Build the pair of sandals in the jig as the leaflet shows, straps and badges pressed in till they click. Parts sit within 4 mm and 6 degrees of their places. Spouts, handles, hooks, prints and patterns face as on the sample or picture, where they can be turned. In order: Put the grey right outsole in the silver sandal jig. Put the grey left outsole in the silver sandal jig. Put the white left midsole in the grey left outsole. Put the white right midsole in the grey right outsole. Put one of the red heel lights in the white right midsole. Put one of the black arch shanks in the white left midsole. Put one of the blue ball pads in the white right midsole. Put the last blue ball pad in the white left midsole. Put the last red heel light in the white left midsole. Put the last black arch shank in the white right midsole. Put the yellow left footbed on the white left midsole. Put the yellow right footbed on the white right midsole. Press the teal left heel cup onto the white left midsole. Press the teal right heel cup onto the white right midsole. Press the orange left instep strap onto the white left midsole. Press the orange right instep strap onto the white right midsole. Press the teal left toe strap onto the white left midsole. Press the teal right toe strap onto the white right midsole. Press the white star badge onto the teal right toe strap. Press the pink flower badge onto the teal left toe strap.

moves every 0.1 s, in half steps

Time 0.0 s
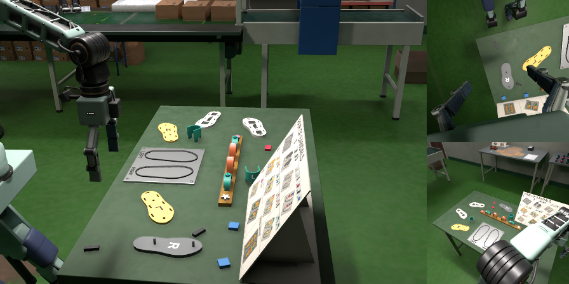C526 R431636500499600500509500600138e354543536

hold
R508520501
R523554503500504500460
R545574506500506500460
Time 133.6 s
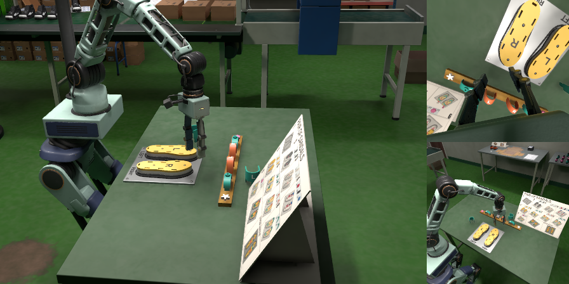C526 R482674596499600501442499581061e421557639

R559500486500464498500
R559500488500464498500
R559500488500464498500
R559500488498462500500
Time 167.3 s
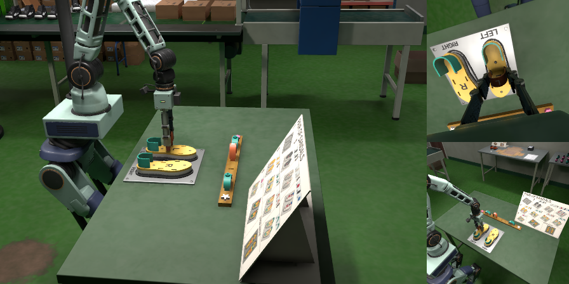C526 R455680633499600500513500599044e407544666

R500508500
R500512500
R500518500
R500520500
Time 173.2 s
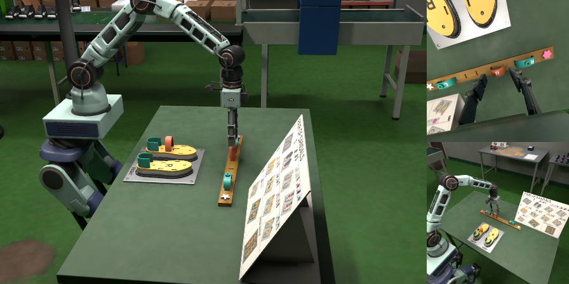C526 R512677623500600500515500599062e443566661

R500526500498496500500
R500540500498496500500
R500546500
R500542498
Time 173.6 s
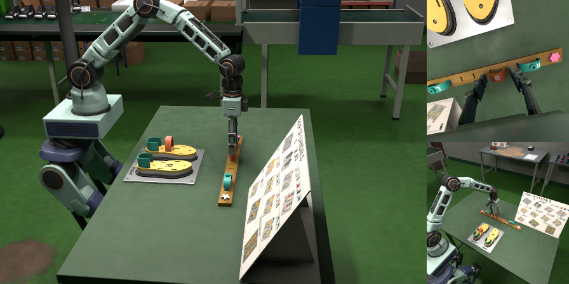C526 R512685623499600500512500599062e446569661

R500532500
R500520500
R500510500
hold
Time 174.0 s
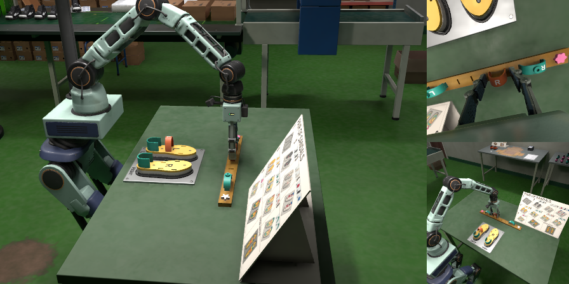C526 R512689623500600500512500599062e447571660

R500500500
R500500500500500500472
hold
hold
hold
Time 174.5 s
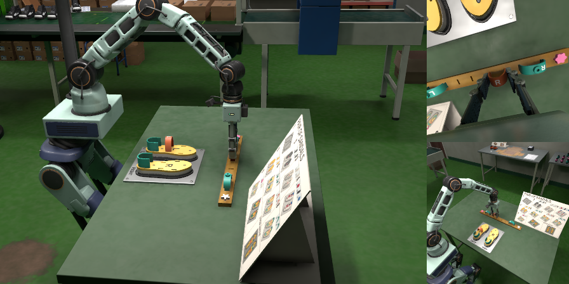C526 R512689623500600500512500599045e447571660

hold
hold
hold
hold
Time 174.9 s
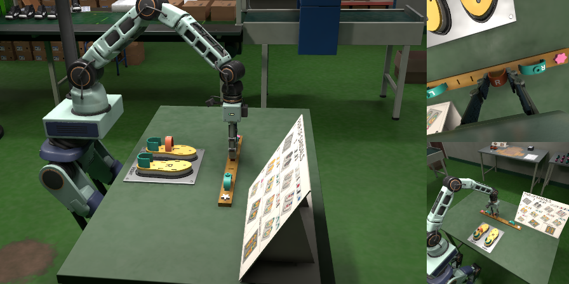C526 R512689623500600500512500599044e447571660

R500486500
R498468498
R487444496500504500500
R472426490500510500500
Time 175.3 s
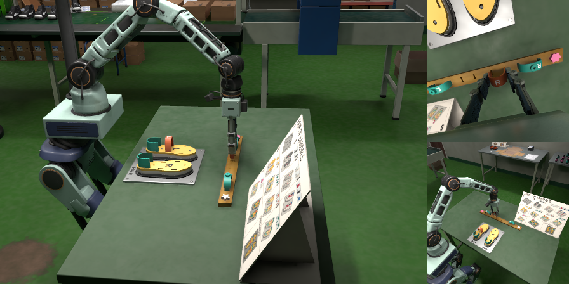C526 R511683622500600499514501599044e444568661

R443430481502520500500
R420448474502530500500e445452509
R407474470500534502500
R401492469500536502500
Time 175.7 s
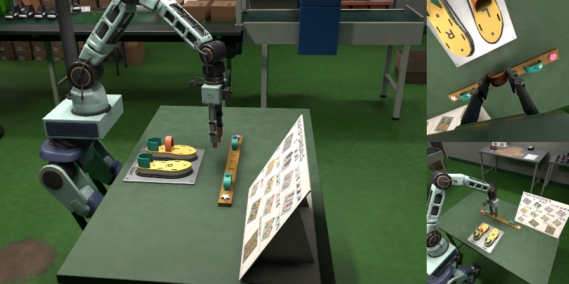C526 R495671617501600500533500594044e432557662

R401500465500538502500
R399500465500538502500
R399502467500538502500
R401502465500538502500
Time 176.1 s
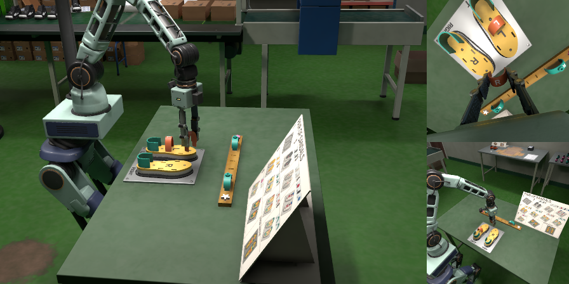C526 R472671610500600500559500581044e421550662

R403500464500538502500
R411500469500538502500
R433502479500538502500
R458502485500540502500
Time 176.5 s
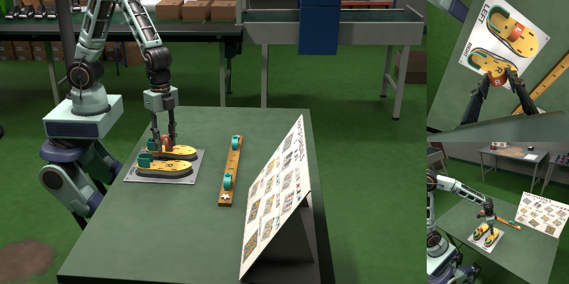C526 R453671604500600500580500560044e413547661

R481500492500554502500
R496500499500572502500
R502500502500590500500e520506517
R502500502500600500500
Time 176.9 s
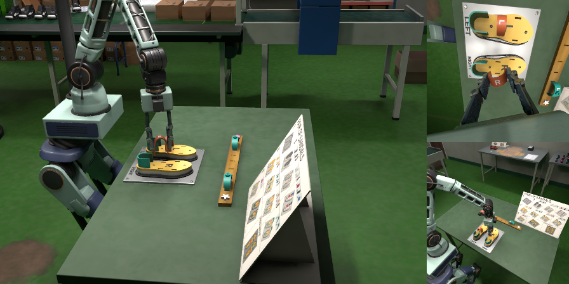C526 R451671603500600500599500511044e415547663

R500500500500604500500
R500500500500606500500
R500500500500606500500
R500500500500606500500
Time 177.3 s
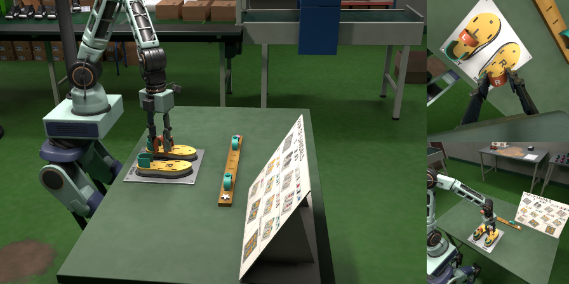C526 R451671603500600500577500436044e420549667

R500502500500606500500e536516528
R500502500500602500500
R502500502500590500500
R500500500500574500500
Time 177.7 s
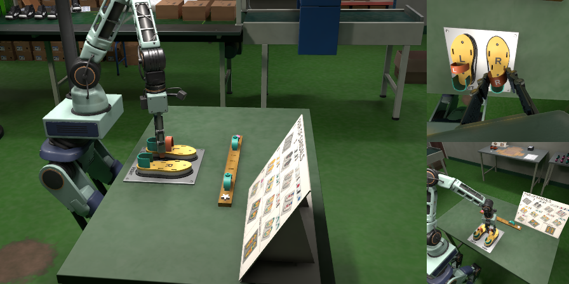C526 R451671603500600500512500401044e427553673

R500508500500548500500
R500516500500526500500
R500528498500512500500
R500536498
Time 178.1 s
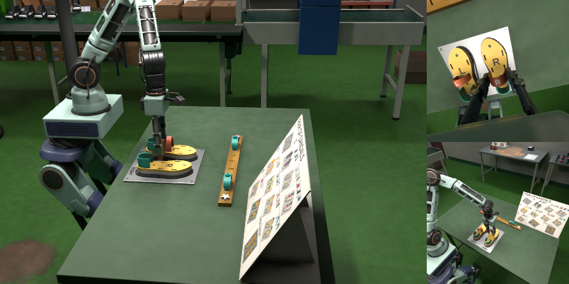C526 R451674603500600500487500401044e431555673

R500532500
R500520500
R500510502
hold
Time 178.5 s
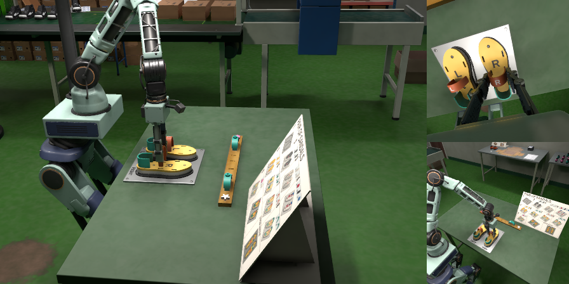C526 R451680603500600500487500401044e434557672

hold
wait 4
R498502498
R498504498
R498506498
